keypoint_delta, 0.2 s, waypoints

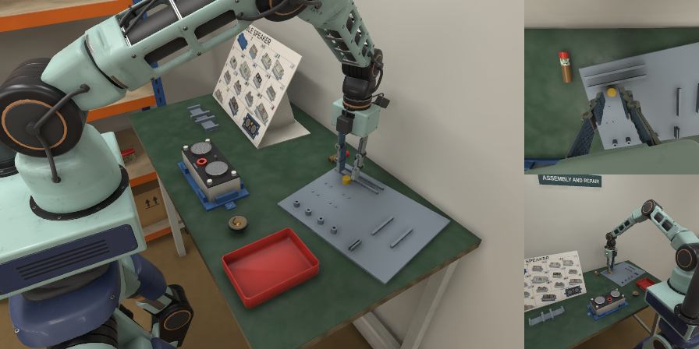R 204 577 756, 1 100 0, 69 0 -72, 33. Base. Camera 635, -2 62 79, 100 3 0

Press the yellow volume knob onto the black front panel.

R499516500498499503505499497 B500500500
